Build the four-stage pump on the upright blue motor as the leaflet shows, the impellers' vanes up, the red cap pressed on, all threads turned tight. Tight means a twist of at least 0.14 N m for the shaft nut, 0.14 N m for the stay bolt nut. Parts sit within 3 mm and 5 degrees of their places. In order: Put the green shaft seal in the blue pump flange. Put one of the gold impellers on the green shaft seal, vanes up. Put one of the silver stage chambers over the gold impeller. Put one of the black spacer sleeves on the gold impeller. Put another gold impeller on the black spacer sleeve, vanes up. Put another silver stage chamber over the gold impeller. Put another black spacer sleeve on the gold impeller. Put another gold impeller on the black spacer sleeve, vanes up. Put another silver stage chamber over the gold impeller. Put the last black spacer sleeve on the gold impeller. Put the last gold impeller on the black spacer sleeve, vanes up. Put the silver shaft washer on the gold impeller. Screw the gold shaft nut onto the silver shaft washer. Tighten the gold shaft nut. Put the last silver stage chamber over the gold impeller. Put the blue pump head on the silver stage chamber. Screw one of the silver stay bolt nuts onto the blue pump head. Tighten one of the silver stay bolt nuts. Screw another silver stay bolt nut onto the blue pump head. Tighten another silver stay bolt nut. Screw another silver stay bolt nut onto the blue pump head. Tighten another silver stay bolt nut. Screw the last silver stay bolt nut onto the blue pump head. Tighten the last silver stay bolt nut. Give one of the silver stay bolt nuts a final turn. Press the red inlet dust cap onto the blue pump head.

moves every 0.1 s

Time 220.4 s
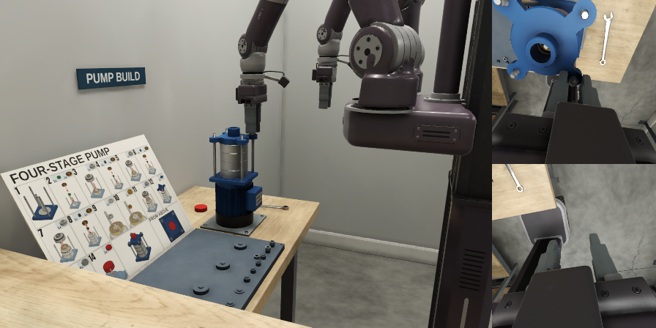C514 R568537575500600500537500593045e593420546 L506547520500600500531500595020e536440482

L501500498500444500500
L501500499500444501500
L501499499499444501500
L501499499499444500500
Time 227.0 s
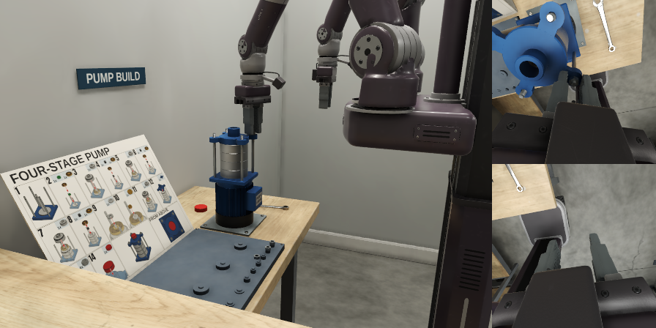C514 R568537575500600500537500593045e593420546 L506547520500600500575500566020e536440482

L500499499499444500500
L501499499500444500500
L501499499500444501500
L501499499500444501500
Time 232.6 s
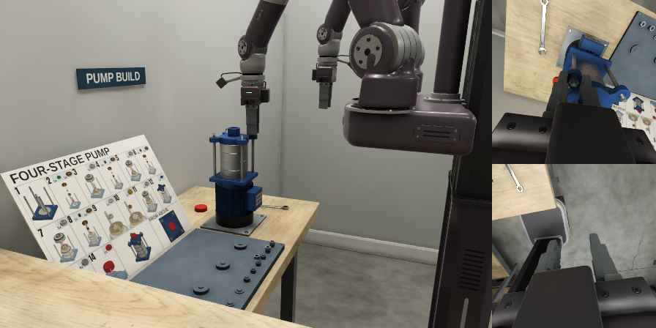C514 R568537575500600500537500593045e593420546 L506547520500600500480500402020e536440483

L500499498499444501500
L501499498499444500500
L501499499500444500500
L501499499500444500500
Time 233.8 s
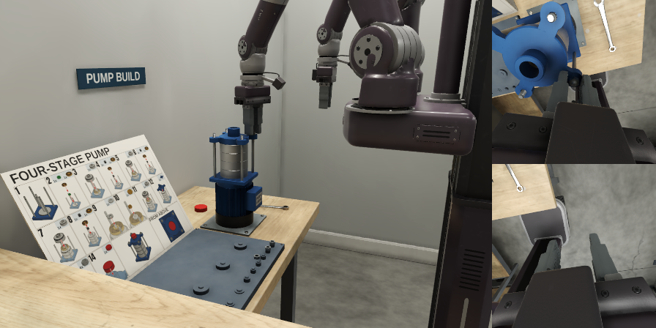C514 R568537575500600500537500593045e593420546 L506547520500600500574500567020e536440483

L501499499500444500500
L501499499500444500500
L500499499500444500500
L500499499499444500500
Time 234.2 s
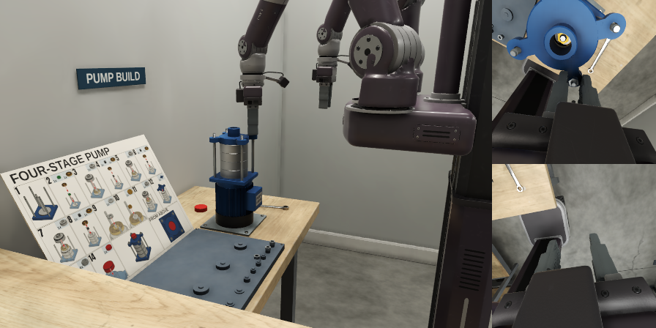C514 R568537575500600500537500593045e593420546 L506547520500600500490500599020e536440483

L501499499499444500500
L501499499500444501500
L501499499500444501500
L501499499500444500500
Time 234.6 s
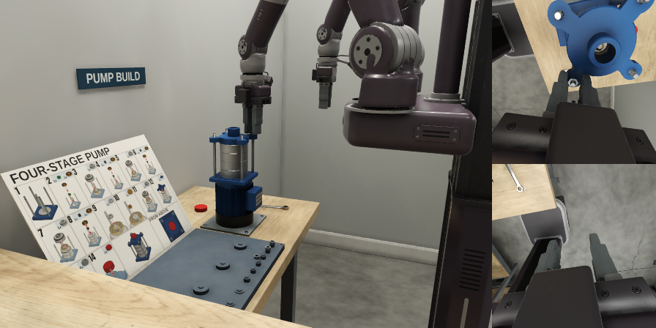C514 R568537575500600500537500593045e593420546 L506547520500600500419500559020e536440483

L501499499500448500500
L500500498500467500500
hold
L501499499
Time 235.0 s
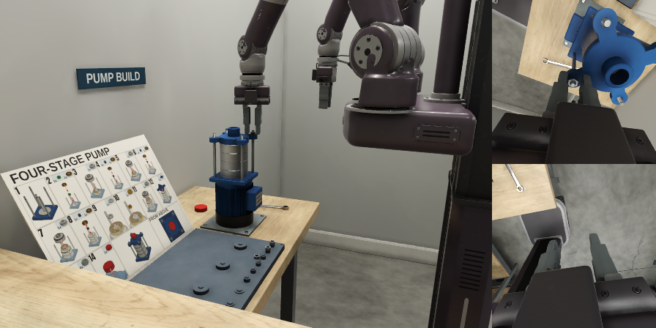C514 R568537575500600500537500593045e593420546 L506547520500600500401500513020e536440483

hold
hold
hold
L501499499500501500480
L501499499500504500500
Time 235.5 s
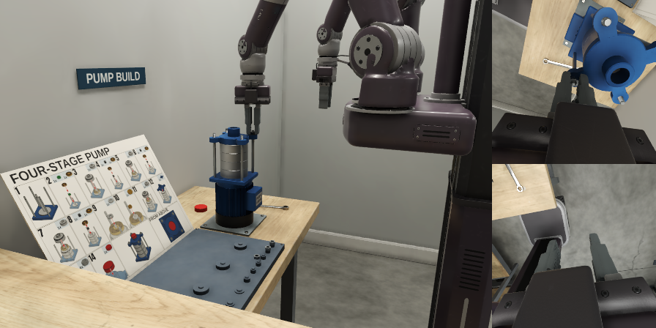C514 R568537575500600500537500593045e593420546 L506547520500600500401500515012e536440483

L500499499500512500500
L500499499500523500500
L500499499500536500500
L500499499501545500500
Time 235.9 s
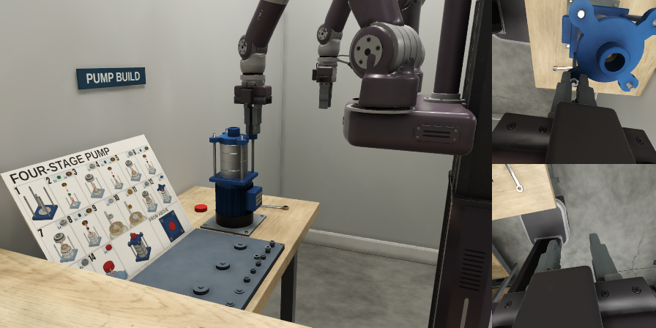C514 R568537575500600500537500593045e593420546 L506547520500600500415500553012e536440483

L500499499501548500500
L500499499501549500500
L500499499501550500500
L500499499501550500500
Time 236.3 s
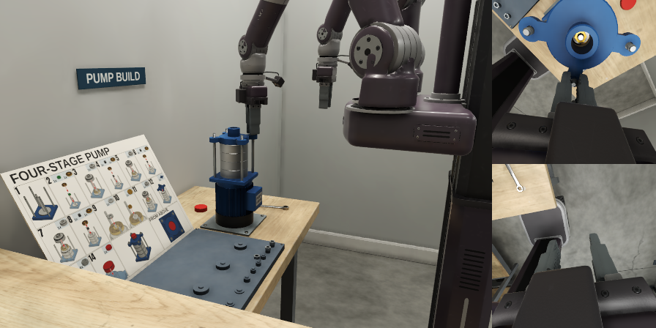C514 R568537575500600500537500593045e593420546 L506547520500600500473500596012e536440483

L500499499501549500500
L500499499501549500500
L500499499501550500500
L500499499501550500500
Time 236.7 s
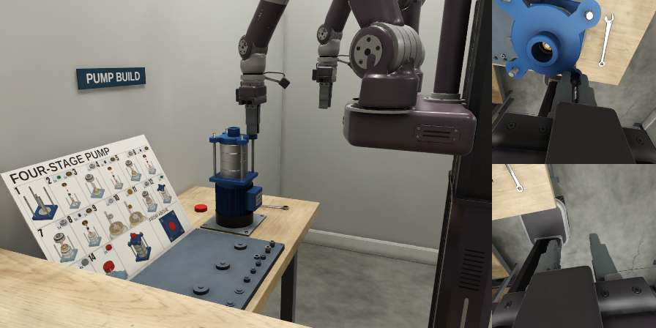C514 R568537575500600500537500593045e593420546 L506547520500600500545500589012e536440483

L500499499500549500500
L500499499500549500500
L500499499501550500500
L500499499501547500500
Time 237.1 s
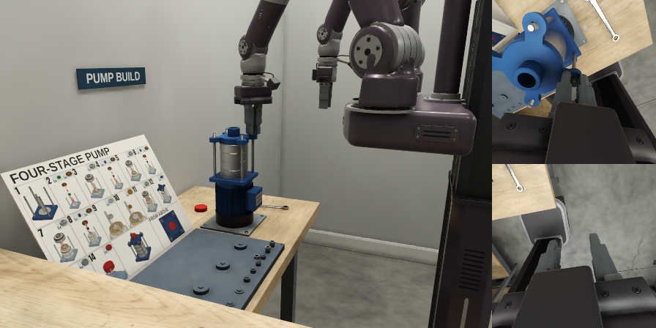C514 R568537575500600500537500593045e593420546 L506547520500600500593500536012e536440483

L500499499500529500500
L500499499500510500500
hold
hold
L500499499500500500514
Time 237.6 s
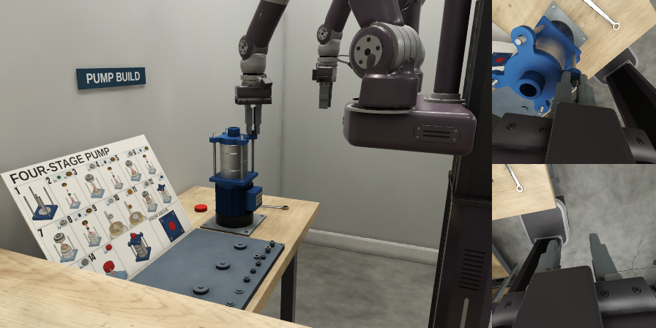C514 R568537575500600500537500593045e593420546 L506547520500600500598500519012e536440483

hold
hold
hold
L501498499
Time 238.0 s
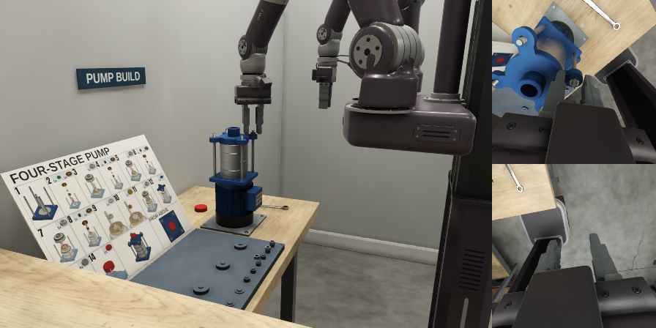C514 R568537575500600500537500593045e593420546 L506547520500600500598500519026e536440483

L501491499
L501482497
L503474490500498500500
L505472482500495500500
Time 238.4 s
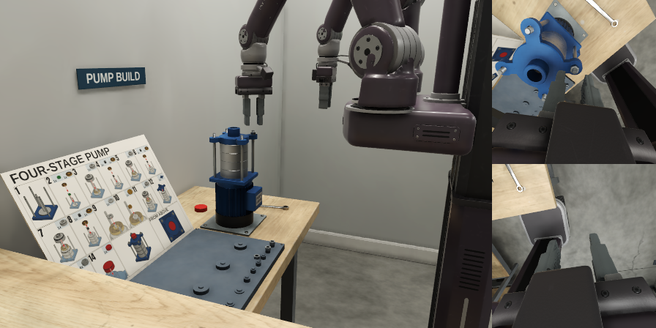C514 R568537575500600500537501593045e593420546 L506539518500600500598501521026e538436479

L508483466500490500500
L510498452500485499500
L511513449500482500500
L510525453499482500500
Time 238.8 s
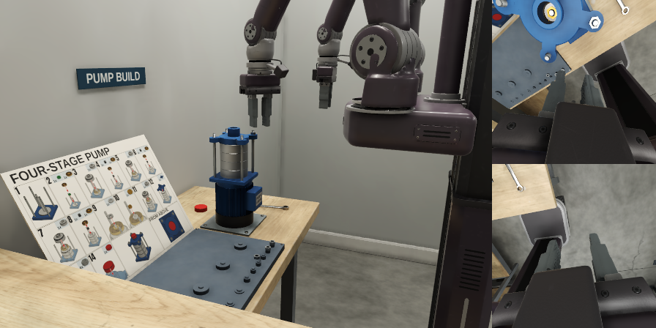C514 R568537575500600500537500593045e593420546 L511541499500600501591500542026e542430469

L509537461499482500500
L507544469499482500500
L506547472499482500500
L506548473500482500500
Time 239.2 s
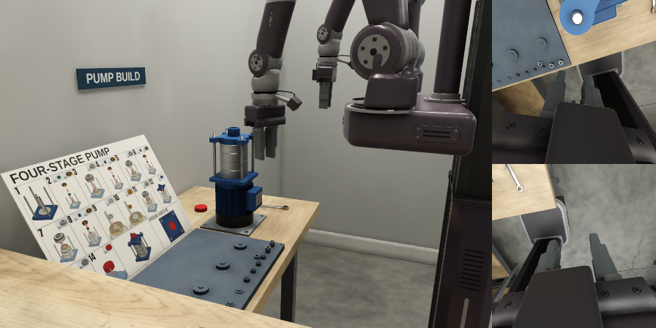C514 R568537575500600500537500593045e593420546 L514560486501600500576500565026e535437469

L507548473500482501500
Re500499500 L507547472500482501500e478537502
L507547473500482501500
L506547474500482501500e470542501
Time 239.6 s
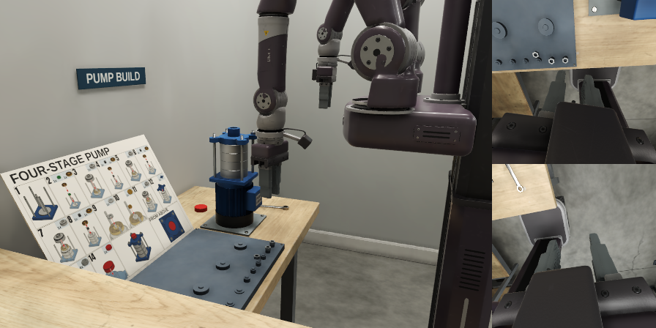C514 R568537575500600500537500593045e593420546 L516581474500600500556500583026e525452470

L505545477500483501500e468543503
Re500499500 L504541483500485501500e476541500
L503530490500490501500
L502518496500494501500
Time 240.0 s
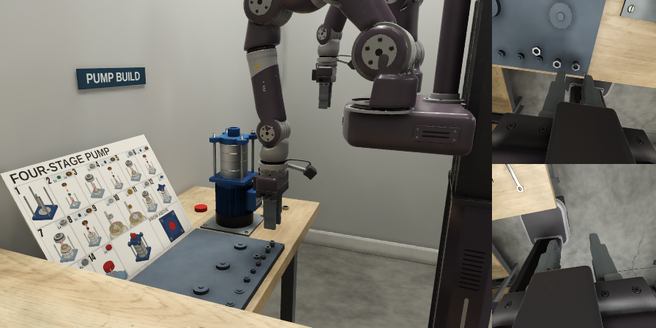C514 R568537575500600500537500593045e593420546 L518596468500600500539500592026e515468470

L501508499500497500500
L500502499500499500500
hold
hold
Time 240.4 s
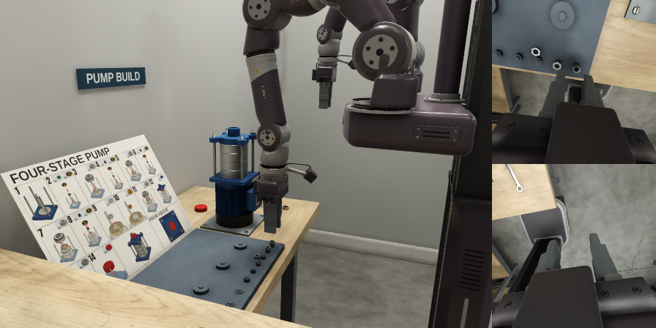C514 R568537575500600500537500593045e593420546 L518598468500600500538500593026e514471470

L501504501500500500495
L501510502
L501516502500499500500
L500519502
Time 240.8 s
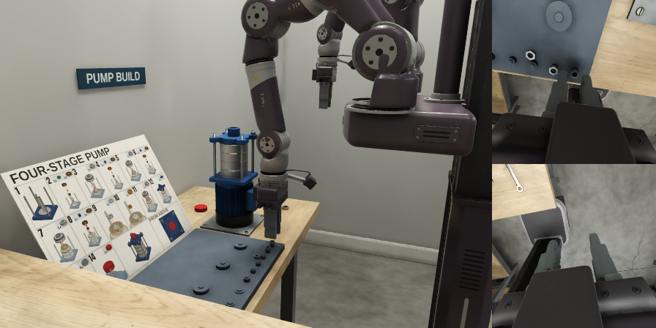C514 R568537575500600500537500593045e593420546 L518603469501600500537500593021e513475472

L500516501
L501511500
hold
hold
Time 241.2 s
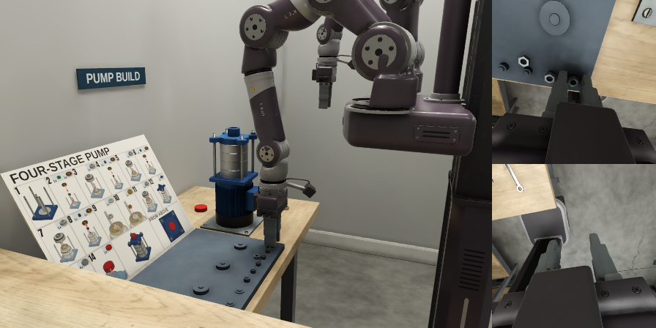C514 R568537575500600500537500593045e593420546 L518607469500600500537500593021e512481473

hold
hold
L500500499500500501487
hold
L501499500500500500500
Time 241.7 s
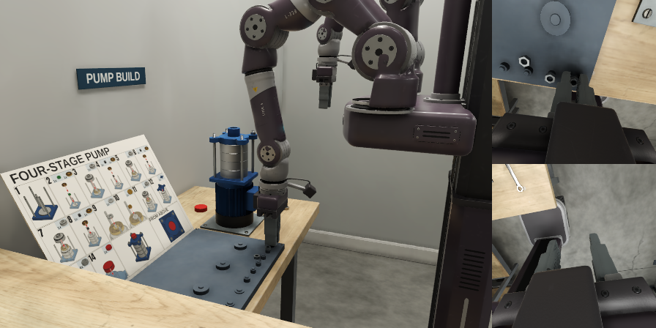C514 R568537575500600500537500593045e593420546 L518607469500600500537500593012e512481473

hold
L501499499500500500496
hold
hold
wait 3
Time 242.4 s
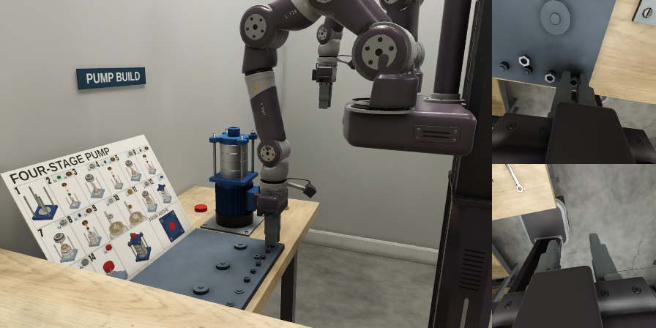C514 R568537575500600500537500593045e593420546 L518607469500600500537500593012e512481473

L500492500
L500482500500498500500
L497471503500490500500
L495462506500479500500
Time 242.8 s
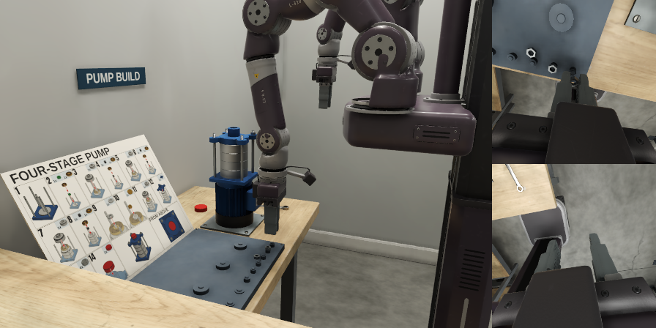C514 R568537575500600500537500593045e593420546 L517600470500600500531500595012e514473472

L491458509500470500500
Re501500500 L489458511500465500500e510460498
L489462512500466500500e509464498
Re498499502 L490466511500469499500e508469499
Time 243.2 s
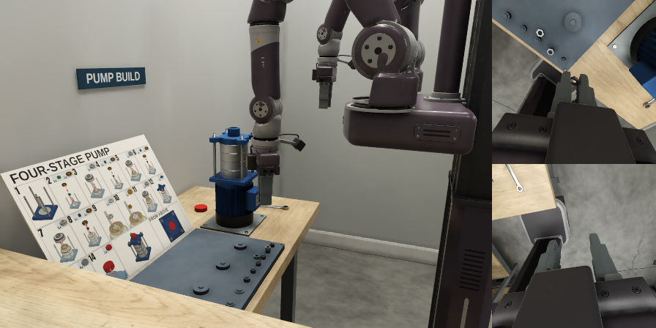C514 R568537575500600500537500593045e593420546 L513583474499600500485500599012e519456471

L489466511500469500500
L488463512500465500500
L488460513499463500500
L488458513499462500500
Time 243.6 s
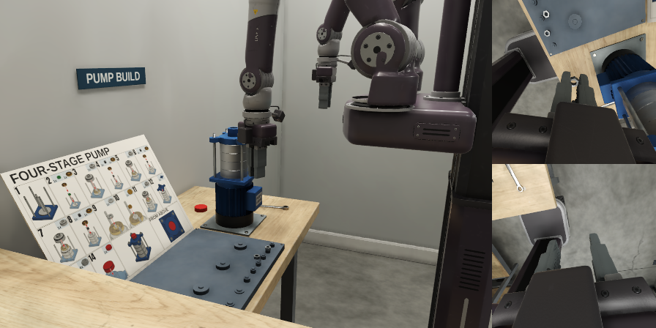C514 R568537575500600500537500593045e592420546 L507565480500600500433500575012e522442471

L488458513500462500500
L488458513500462500500
L486459514500461500500
L484460515500461500500
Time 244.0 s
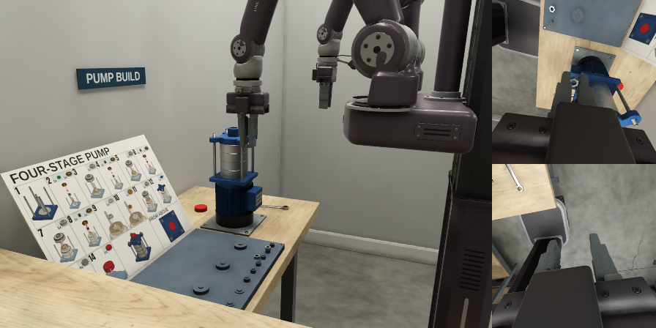C514 R568537575500600500537500593045e592420546 L502547486500600500404500527012e530431467

L481464519500462500500
L477472524500462500500
L473482529500462500500
L470490531500462500500
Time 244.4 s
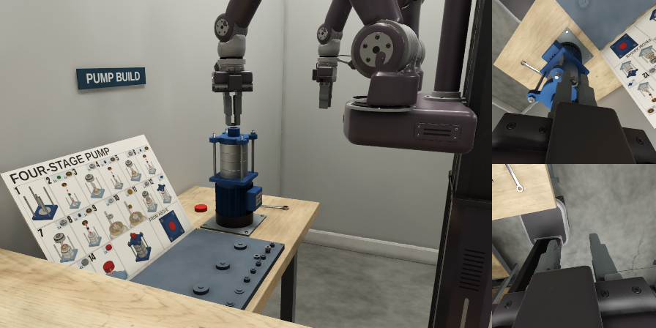C514 R568537575500600500537500593045e592420546 L491537496501600500404501470012e531429468

L470495531500465500500
L472498529500470501500
L478501523500479501500
L487505514501490501500
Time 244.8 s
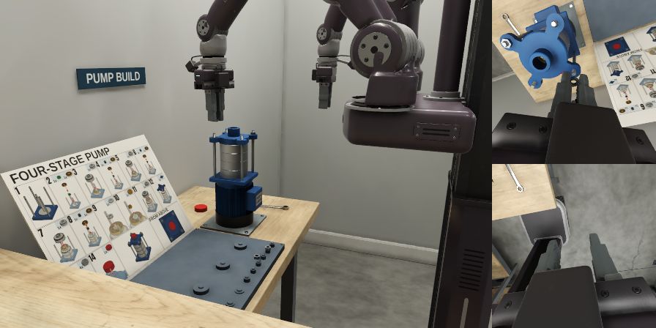C514 R568537575500600500537500593045e593420546 L480537508501600499423500437012e524437475

L495507505
L499504501
L500501499
hold
hold
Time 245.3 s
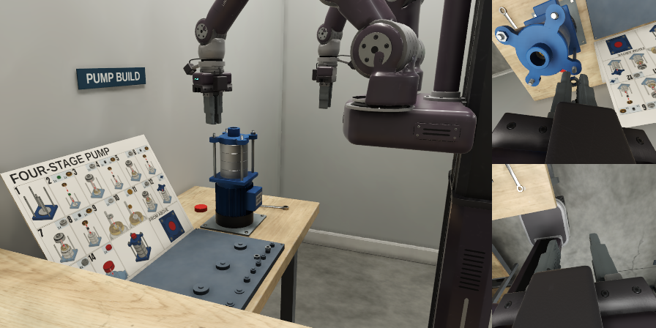C514 R568537575500600500537500593045e593420546 L479538508500600500423500436012e523438476

hold
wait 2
L501506499
L501512499
L501514498
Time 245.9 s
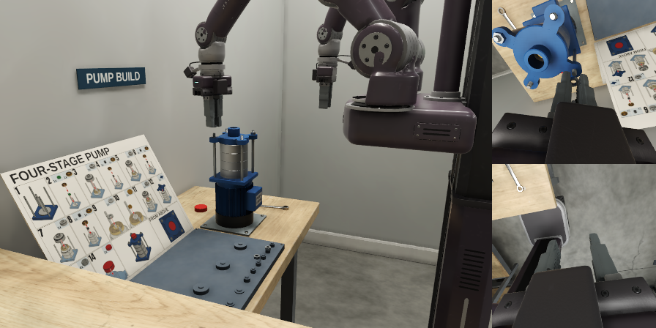C514 R568537575500600500537500593045e593420546 L479541508500600500423500436012e522440477

L501512499
L501510499
L501508499
hold
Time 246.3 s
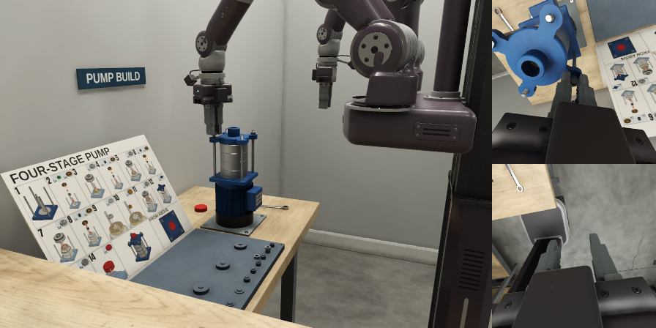C514 R568537575500600500537500593045e593420546 L479546508500600500423500436012e520442478

hold
hold
L500500499500512500500
L500500499500526500500
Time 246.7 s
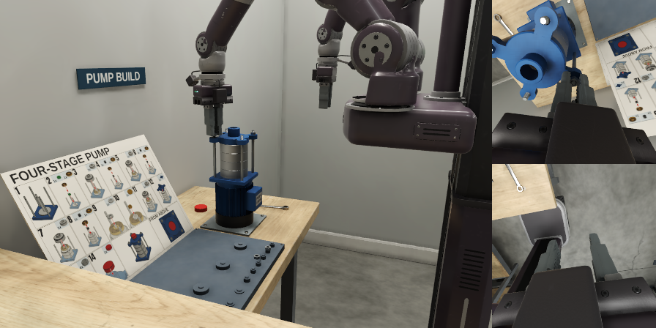C514 R568537575500600500537500593045e592420546 L479546508500600500416500446012e520442478

L500500499500539500500
L500500499501548500500
L500500499501552500500
L500500499501553500500
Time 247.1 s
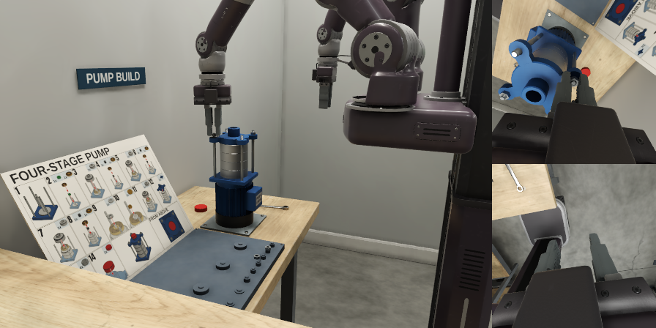C514 R568537575500600500537500593045e592420546 L479546508500600500401500514012e520443478

L501500499501554500500
L501500499501553500500
L501500499501553500500
L501500499501553500500
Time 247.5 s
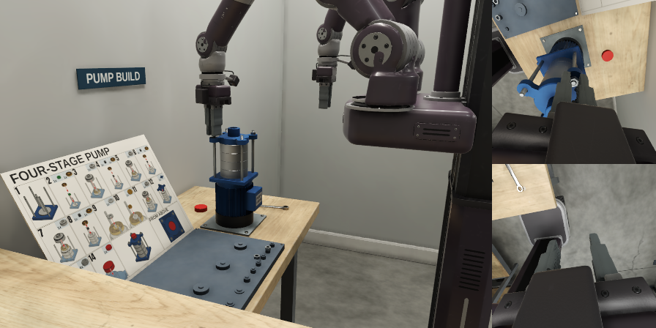C514 R568537575500600500537500593045e592420546 L479546508500600500441500581012e520442478

L501500499500554500500
L501500499500554500500
L501500499501553500500
L501500499501553500500
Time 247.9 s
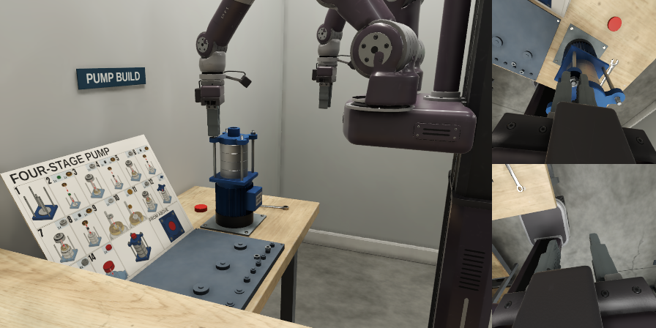C514 R568537575500600500537500593045e593420546 L479546508500600500517500599012e521442478

L501500499500553500500
L501500499500553500500
L501499499500554500500
L501499499500554500500
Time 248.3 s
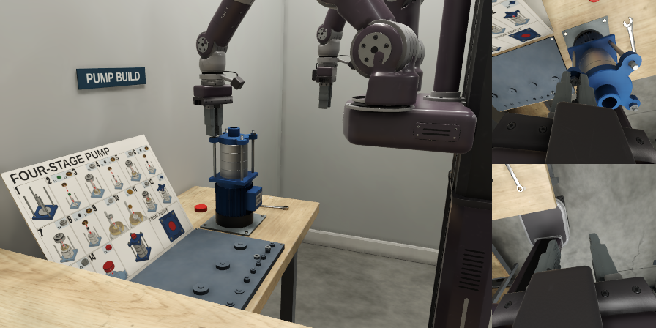C514 R568537575500600500537500593045e593420546 L479546508500600500576500565012e521443478

L501499499501553500500
L501499499501553500500
L500499499500553500500
L500499499500553500500
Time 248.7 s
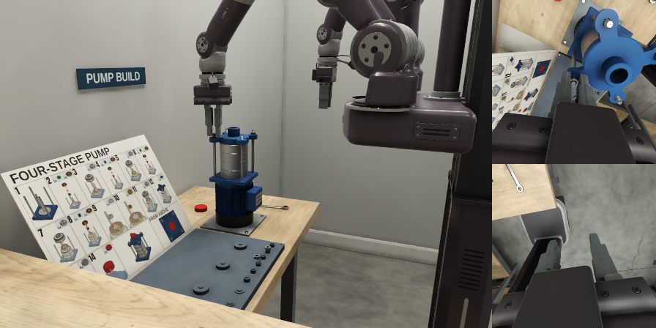C514 R568537575500600500537500593045e593420546 L479546508500600500598500481012e521443478

L500499499501553500500
L500499499501553500500
L500499499500554500500
L500499499500554500500
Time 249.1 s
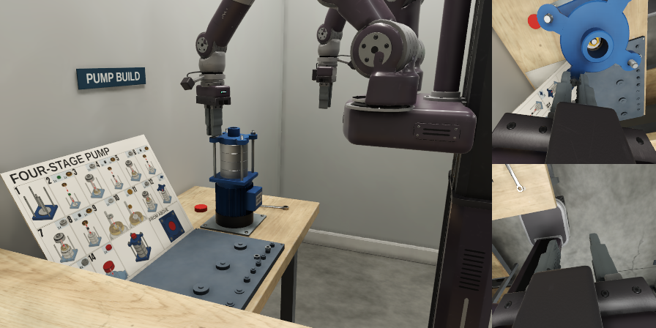C514 R568537575500600500537500593045e593420546 L479546508500600500555500416012e521443478

L500499499501553500500
L500499499501553500500
L500499499501554500500
L500499499501550500500
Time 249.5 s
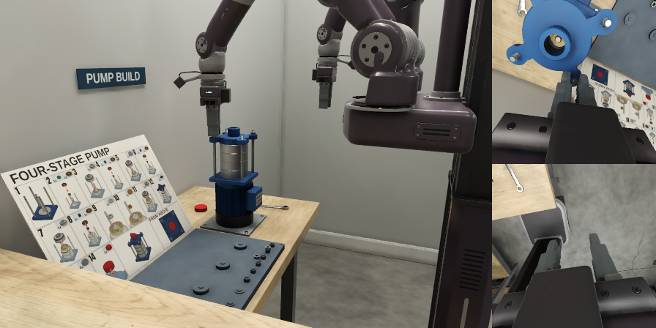C514 R568537575500600500537500593045e593420546 L479546508500600499479500402012e521443478

L500499499501531500500
hold
hold
hold
L500499499500499500510
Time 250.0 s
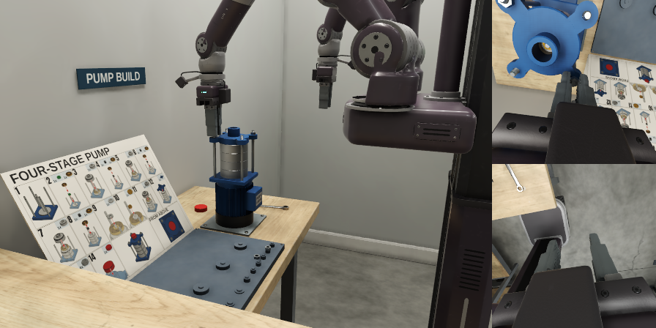C514 R568537575500600500537500593045e593420546 L479546508501600500462500408012e521443478

L500499499500496501508
L501499499500487501500
L502499499500476500500
L501499499500462500500
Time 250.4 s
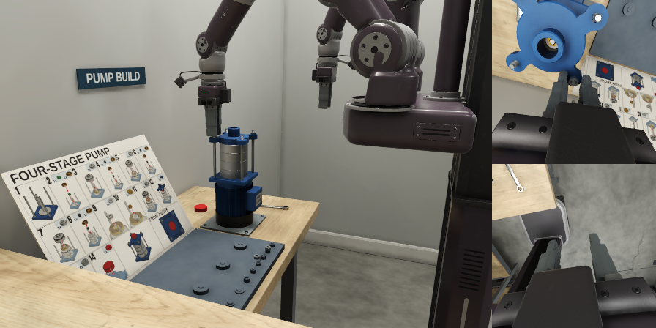C514 R568537575500600500537500593045e593420546 L479546508500600500480500402020e521443478

L500499499500451500500
L501499499500445500500
L501499499500444500500
L501500499499444500500
